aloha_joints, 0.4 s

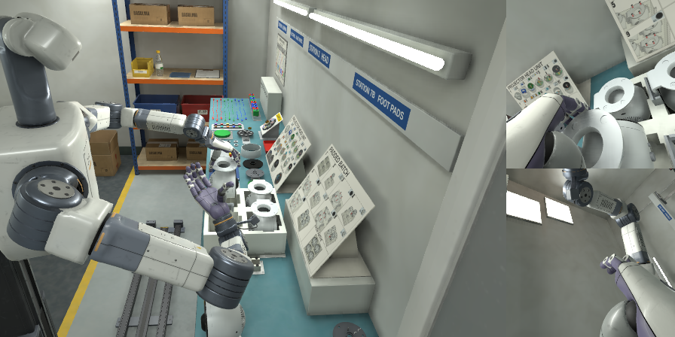R joints 63 19 -106 80 -139 -85 35, 439 55 445, -3 4 100, -36 93 -5, 96, tips 15 -36 106, 21 130 107, 4 131 108, -13 131 104, -30 123 86. L joints 46 68 -54 103 46 -56 43, 583 394 263, 7 4 -100, -99 -7 -7, 96, tips 9 11 122, 22 -105 124, 4 -103 125, -13 -102 121, -28 -114 94. Torso joints 861. Base. Camera 204 -817 929, 34 82 -47, 93 -36 4
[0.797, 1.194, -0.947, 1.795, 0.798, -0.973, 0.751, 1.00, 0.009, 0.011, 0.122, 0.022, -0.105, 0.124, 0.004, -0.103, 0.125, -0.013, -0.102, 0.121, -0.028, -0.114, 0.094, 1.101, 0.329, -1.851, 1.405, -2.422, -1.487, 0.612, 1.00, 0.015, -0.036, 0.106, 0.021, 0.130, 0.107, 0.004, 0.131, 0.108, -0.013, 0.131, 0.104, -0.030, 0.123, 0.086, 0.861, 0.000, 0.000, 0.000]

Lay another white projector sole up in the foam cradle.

[0.770, 1.171, -0.986, 1.757, 0.749, -0.908, 0.785, 0.89, 0.008, -0.003, 0.124, 0.021, -0.097, 0.126, 0.004, -0.095, 0.125, -0.012, -0.096, 0.122, -0.028, -0.115, 0.094, 1.101, 0.331, -1.851, 1.407, -2.423, -1.487, 0.611, 1.00, 0.015, -0.036, 0.107, 0.021, 0.131, 0.107, 0.004, 0.131, 0.108, -0.012, 0.131, 0.104, -0.031, 0.125, 0.084, 0.861, 0.000, 0.000, 0.000]
